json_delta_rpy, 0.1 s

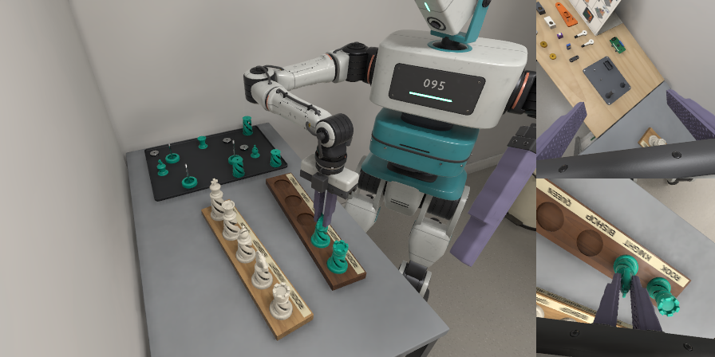R 443 -131 908, 1 0 -100, 17 99 0, 16. L 701 186 1220, 55 -14 -82, 38 -83 40, 128. Camera 1008 80 1506, -65 -44 -62, -55 84 -1

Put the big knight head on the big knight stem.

{"right": {"position": {"x": -0.4, "y": -0.6, "z": 0.0}, "rotation": {"roll": -0.1, "pitch": 0.2, "yaw": -12.9}, "grip": 0.00}}
